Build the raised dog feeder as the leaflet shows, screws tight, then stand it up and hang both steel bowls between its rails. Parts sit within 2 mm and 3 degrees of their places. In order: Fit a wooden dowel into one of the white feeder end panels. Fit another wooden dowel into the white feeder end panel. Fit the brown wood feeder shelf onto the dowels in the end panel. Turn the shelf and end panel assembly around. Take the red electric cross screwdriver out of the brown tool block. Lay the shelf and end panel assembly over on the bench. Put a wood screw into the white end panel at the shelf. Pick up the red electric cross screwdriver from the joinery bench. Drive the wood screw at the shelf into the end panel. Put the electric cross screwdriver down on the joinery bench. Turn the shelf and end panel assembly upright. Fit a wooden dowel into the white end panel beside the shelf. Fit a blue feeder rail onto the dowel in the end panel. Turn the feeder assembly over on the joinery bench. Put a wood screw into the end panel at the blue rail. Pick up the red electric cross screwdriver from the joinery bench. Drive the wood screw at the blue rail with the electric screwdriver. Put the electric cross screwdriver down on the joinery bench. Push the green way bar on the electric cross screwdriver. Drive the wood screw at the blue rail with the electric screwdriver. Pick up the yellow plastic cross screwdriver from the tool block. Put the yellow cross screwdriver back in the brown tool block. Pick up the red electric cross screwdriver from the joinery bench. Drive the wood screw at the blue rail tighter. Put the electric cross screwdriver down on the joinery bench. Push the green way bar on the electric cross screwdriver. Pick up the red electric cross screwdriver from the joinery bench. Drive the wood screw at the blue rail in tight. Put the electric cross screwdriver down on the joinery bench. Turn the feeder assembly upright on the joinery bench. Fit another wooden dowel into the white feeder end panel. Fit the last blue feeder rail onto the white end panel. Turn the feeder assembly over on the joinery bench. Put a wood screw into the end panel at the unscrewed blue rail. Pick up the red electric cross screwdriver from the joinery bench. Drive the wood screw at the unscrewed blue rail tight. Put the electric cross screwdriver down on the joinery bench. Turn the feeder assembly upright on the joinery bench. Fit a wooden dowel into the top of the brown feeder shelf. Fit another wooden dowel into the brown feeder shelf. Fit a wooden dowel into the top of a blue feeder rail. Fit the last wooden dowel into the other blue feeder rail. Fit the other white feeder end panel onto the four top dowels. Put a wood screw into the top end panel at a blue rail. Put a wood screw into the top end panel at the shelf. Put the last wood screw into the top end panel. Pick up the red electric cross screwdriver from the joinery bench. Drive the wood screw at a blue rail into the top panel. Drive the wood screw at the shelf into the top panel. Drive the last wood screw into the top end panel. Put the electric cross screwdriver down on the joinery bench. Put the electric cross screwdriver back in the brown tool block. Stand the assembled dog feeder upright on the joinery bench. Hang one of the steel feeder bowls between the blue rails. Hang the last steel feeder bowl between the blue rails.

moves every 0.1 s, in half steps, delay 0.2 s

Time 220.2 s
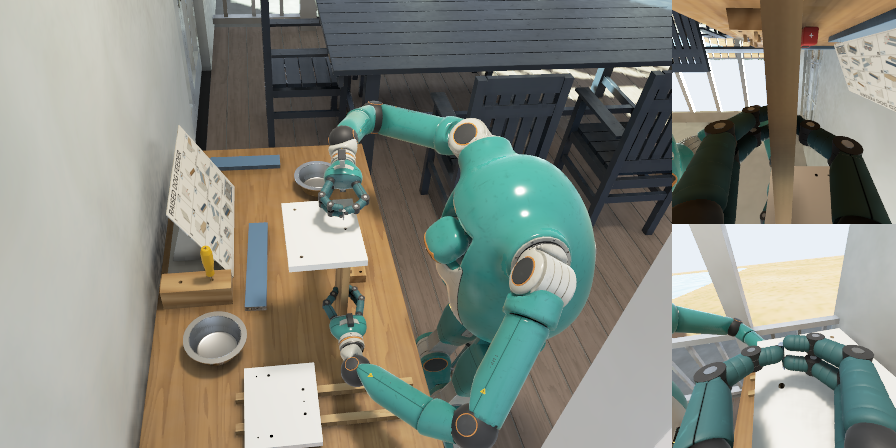C543 R510716494500516401400503500000t500491630i512507631m488506630e535732618 L512785494486500599401495486011t500514645i512485646m488486646e575763391

R502502499500498500500
Rm500499500
hold
hold
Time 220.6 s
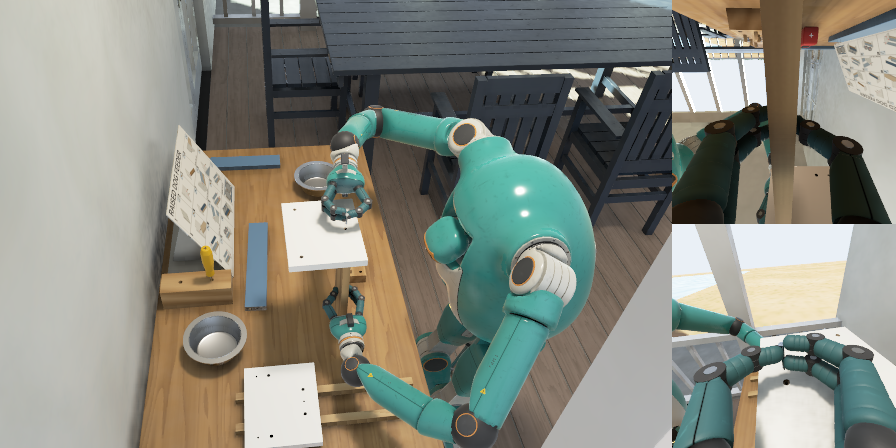C543 R512718494502514401400502499000t500491630i512507631m488506630e536735618 L512785494486500599401495486011t500514645i512485646m488486646e575763391

hold
R498504501 Lt500468481m500527486
R500508503
R499512506
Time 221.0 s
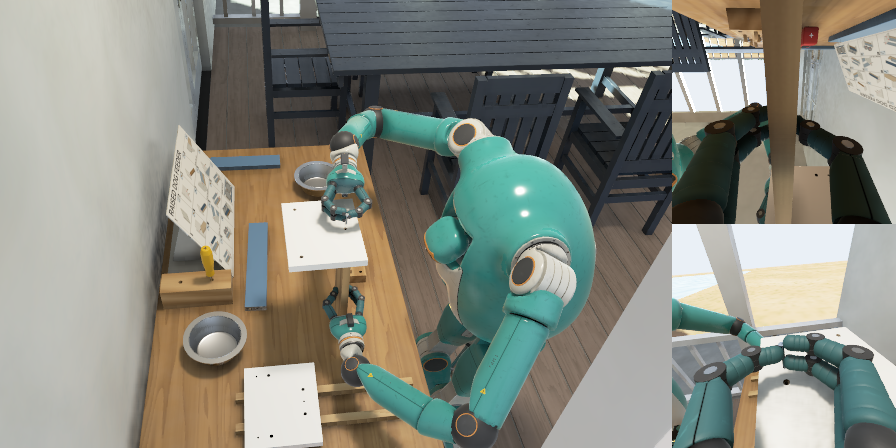C543 R512718494502514401400502498000t500491630i512507631m488507631e536735618 L512785494486499599401495486011t500514645i512485646m488486646e575763391

R500514507
R499512506
R500508503
hold
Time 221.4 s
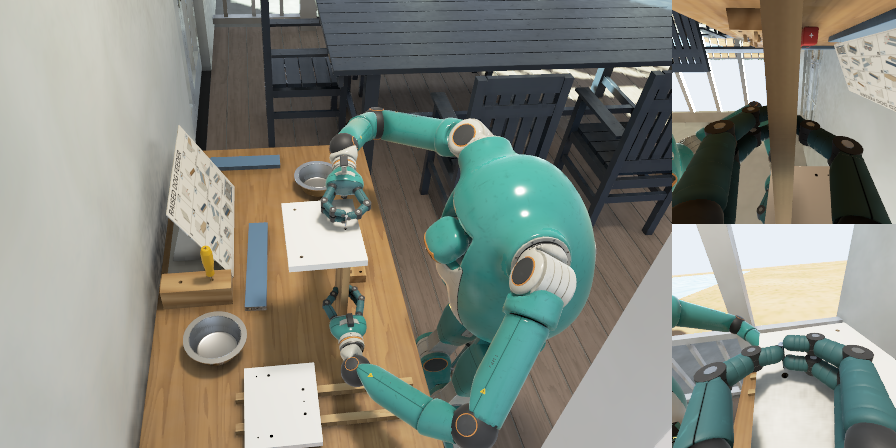C543 R511721495502514401400502498000t500491630i512507631m488507631e537737619 L512785494486499599401495486011t500514645i512485646m488486646e575763391

R501502502
hold
R500500500
hold
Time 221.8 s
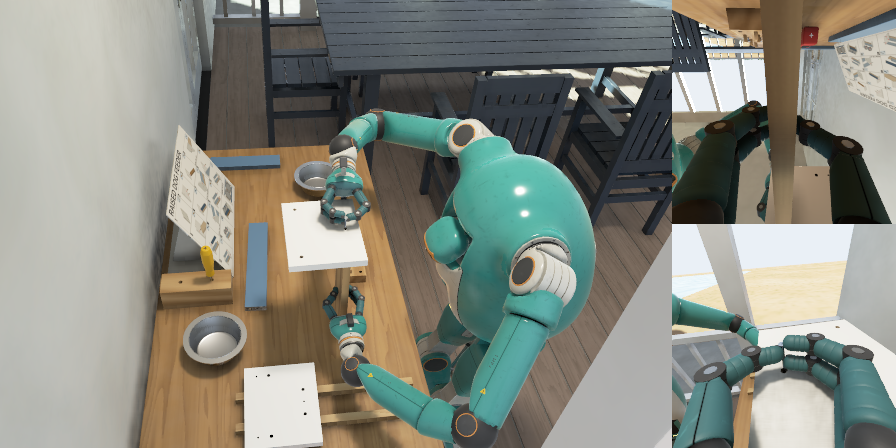C543 R511722495502514401400502498000t500491630i512507631m488507631e537738619 L512785494486499599401495486011t500514645i512485646m488486646e575763391

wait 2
R502500499
R502502499
R500504497
R500504497
R500504500
R501506502
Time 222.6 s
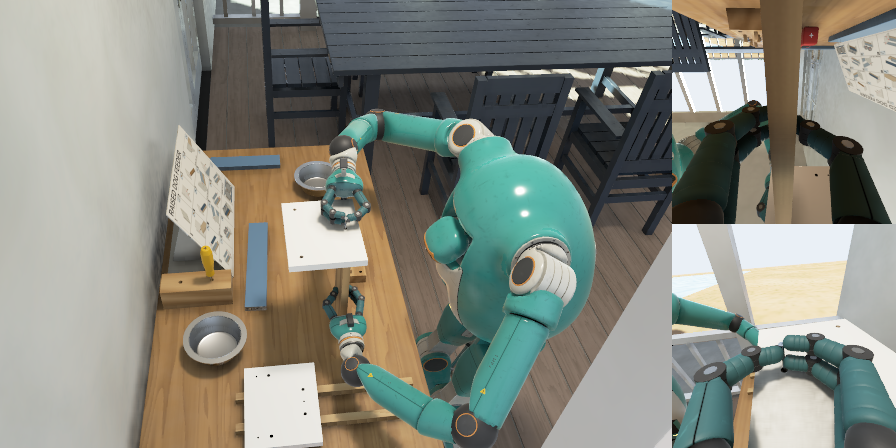C543 R511722495502514401400502498000t500491630i512507631m488507631e537738618 L512785494486499599401495486011t500514645i512485646m488486646e575763391

R500506500
R502504499
R500504500
hold
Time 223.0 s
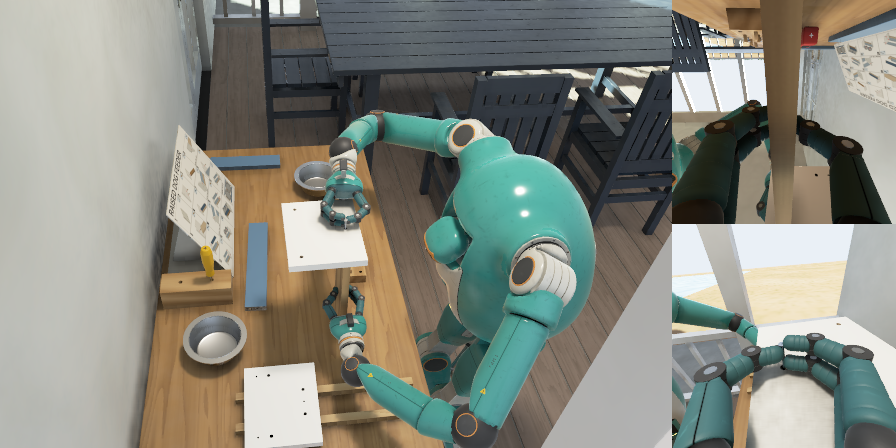C543 R511724495502514401400502498000t500491630i512507631m488507631e537739618 L512785494486499599401495486011t500514645i512485646m488486646e575763391

hold
hold
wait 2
R502502499
hold
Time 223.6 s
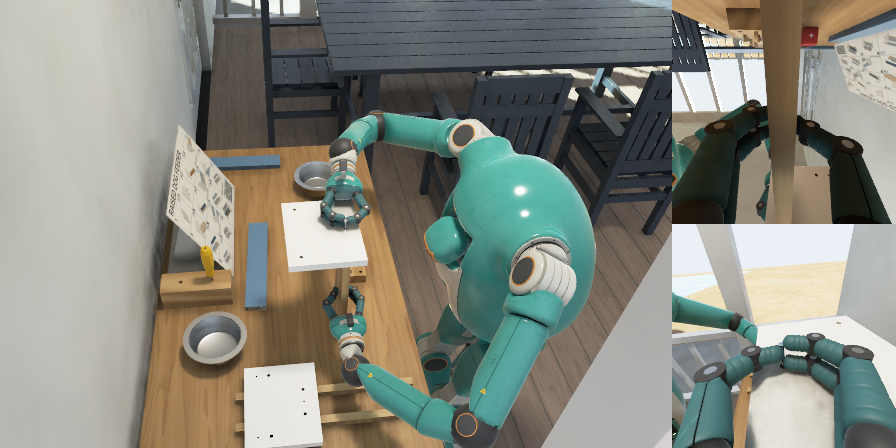C543 R511724495502514401400502498000t500491630i512507631m488506631e538739618 L512785494486499599401495486011t500514645i512485646m488486646e575763391

R500504500
R500502500
hold
hold
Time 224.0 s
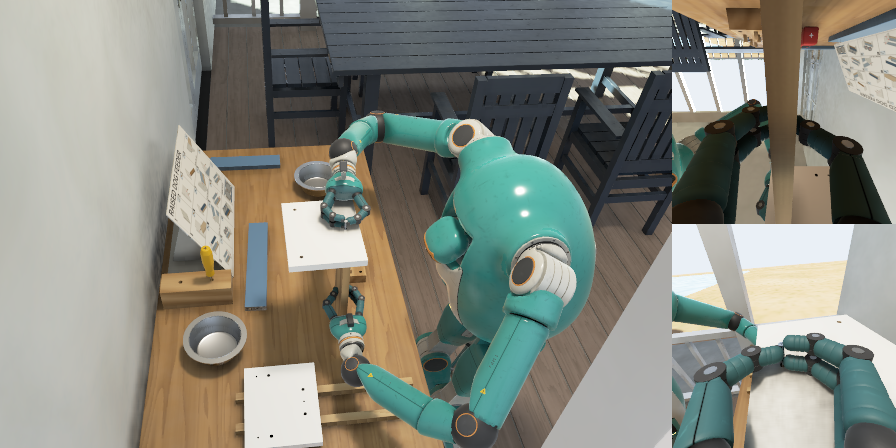C543 R511725495502514401400502498000t500491630i512507631m488506631e538739618 L512785494486499599401495486011t500514645i512485646m488486646e575763391

Rt500501500i500498499
Rt500500499i500499500m500499500
Rt500498500i500502500m500502500
Rt500497500i500503500m500503500
Rt500496500i500505500m500505500
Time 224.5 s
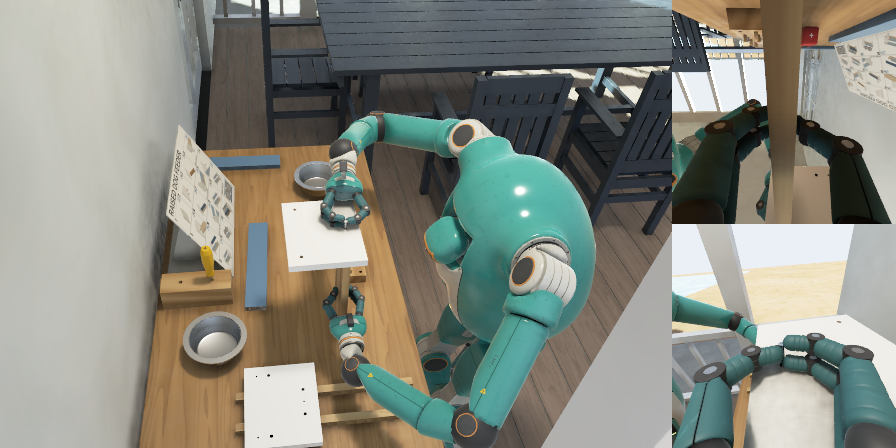C543 R511725495502514401400502498000t500490629i512507631m488506631e538740618 L512785494486499599401495486011t500514645i512485646m488486646e575763391

Rt500492500i500508500m500510500
Rt500492500i500509500m500514500
Rm500510500
Rt500497500m500504500
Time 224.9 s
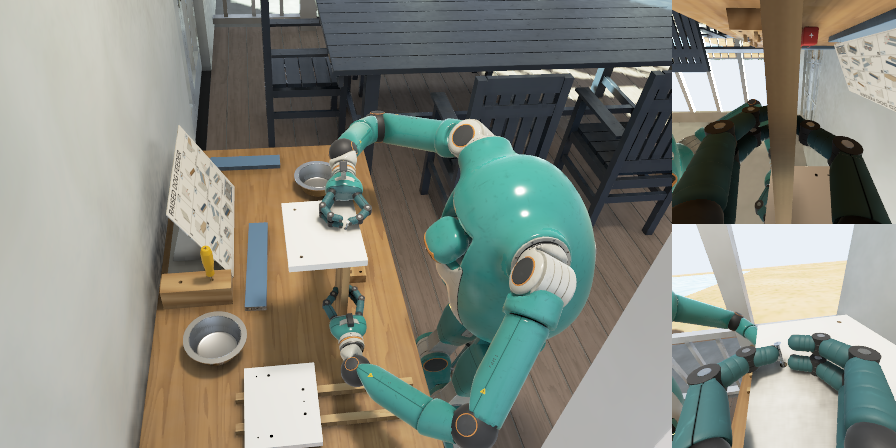C543 R511725495502514401400502498015t500483630i512515631m488515631e538740618 L512785494486499599401495486011t500514645i512485646m488486646e575763391

hold
hold
hold
hold
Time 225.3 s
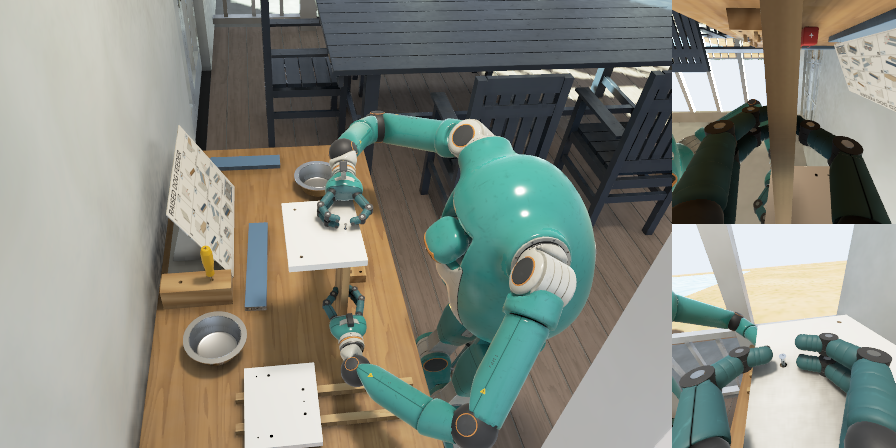C543 R511725495502514401400502498022t500480629i512519631m488520631e538740618 L512785494486499599401495486011t500514645i512485646m488486646e575763391

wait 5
R501500502
hold
R500498507
R501494514
R501492519
R500488520
R500482520
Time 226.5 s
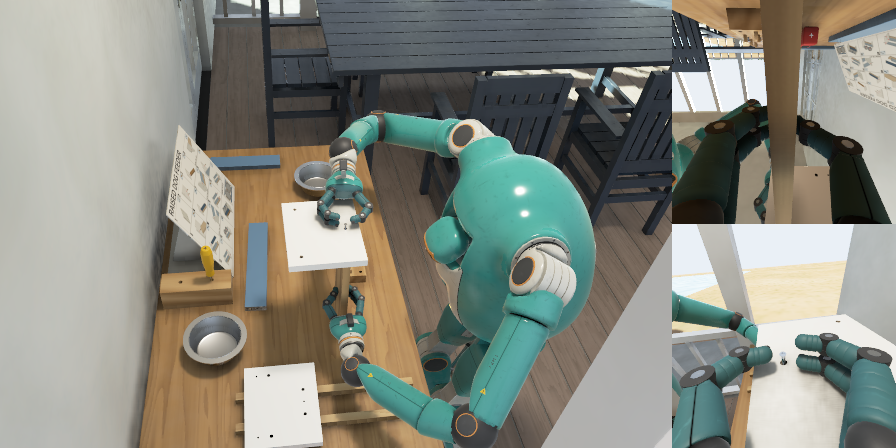C543 R511724496502514401400502499022t500480629i512519631m488520631e539740619 L512785494486499599401495486011t500514645i512485646m488486646e575763391

R500478520
R500480517
R500486510
R501492504
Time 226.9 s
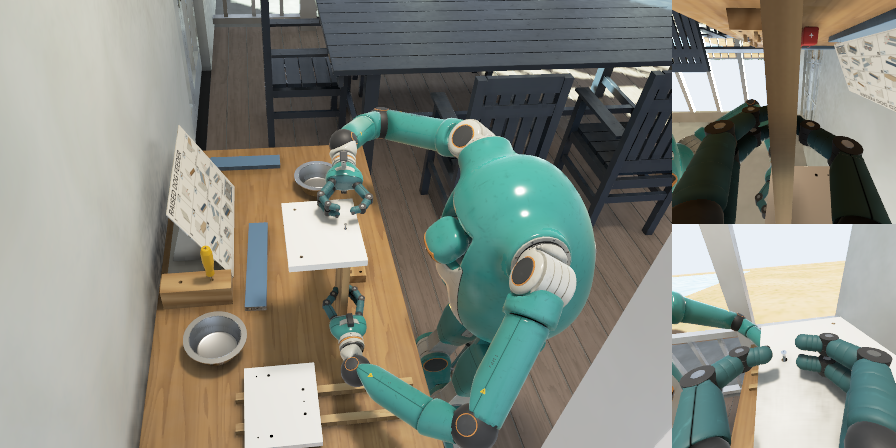C543 R511720501502514401400502499022t500480629i512519631m488520631e541738622 L512785494486499599401495486011t500514645i512485646m488486646e575763391

hold
hold
hold
hold
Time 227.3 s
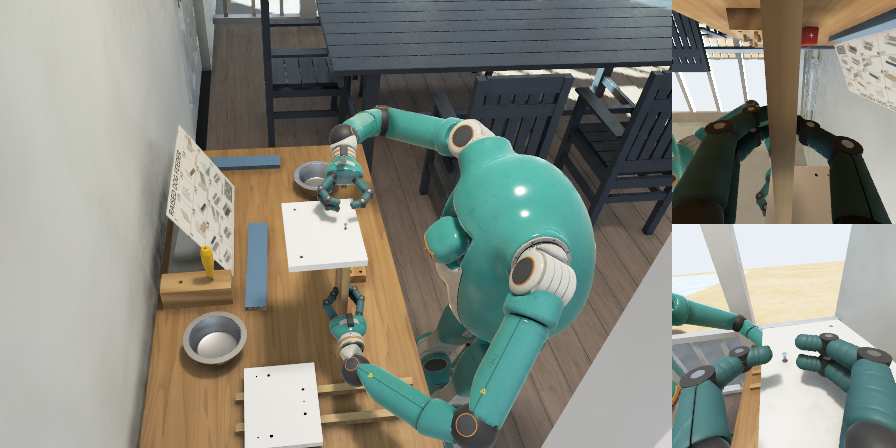C543 R511719502502514401400502499022t500480629i512519631m488520631e541737623 L512785494486499599401495486011t500514645i512485646m488486646e575763391

hold
Rt500498502i500502502m500502502
Rt500487512i500514511m500513511
Rt500469517i500534517m500533517
Rt500453513i500543513m500542514
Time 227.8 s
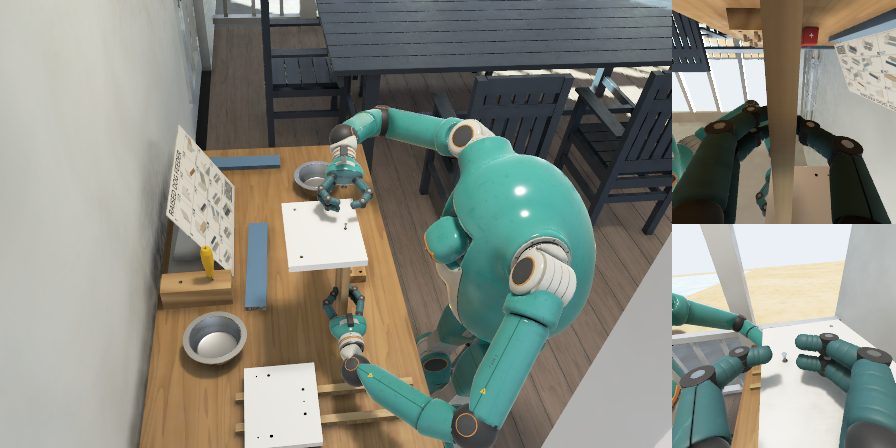C543 R511719502502514401400502498023t500479630i512519631m488520631e541737623 L512785494486499599401495486011t500514645i512485646m488486646e575763391

Ri500537505m500537505
Rt500474499m500521500
Rt500489498i500513498m500513498
hold
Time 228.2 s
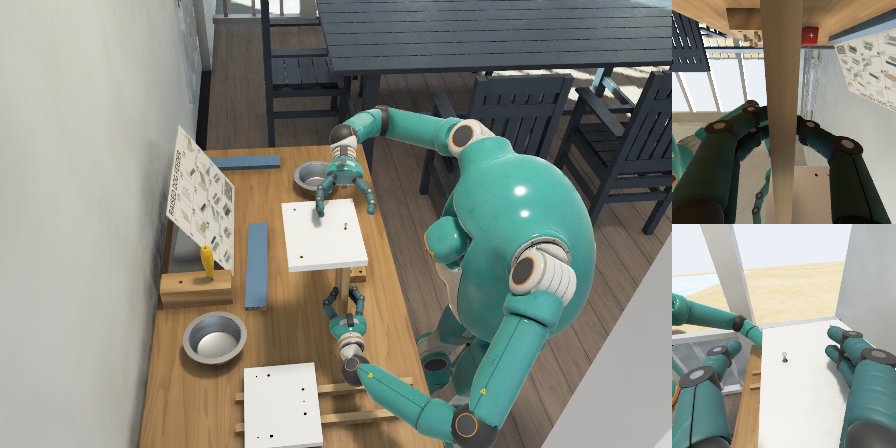C543 R511719502502514401400502498115t500433647i512565648m488565648e541737623 L512785494486499599401495486011t500514645i512485646m488486646e575763391

hold
R490496517506502501500t500508500i500491500m500491500
R480492540515502504500t500512500i500488500m500488500
R466490569526500508500t500511500i500489500m500489500
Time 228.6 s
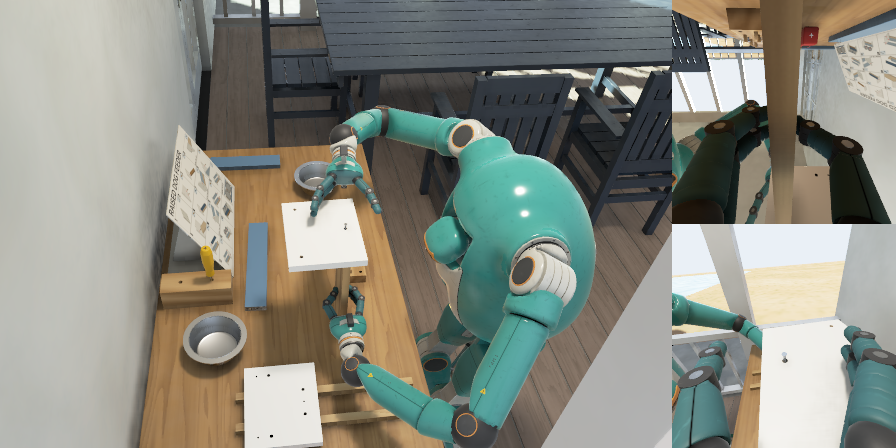C543 R511719502502514401400502498126t500425646i512573647m488574647e541737623 L512785494486499599401495486011t500514645i512485646m488486646e575763391

R454488593534500510500t500508499i500490499m500490499e518436531
R447484606540502510500t500506500i500489500m500489500e519426529
R445486607543502511500t500506500i500489500m500489500e510430517 Li500535478m500527487
R452508597543502508500t500506500i500488500m500488500e507444510
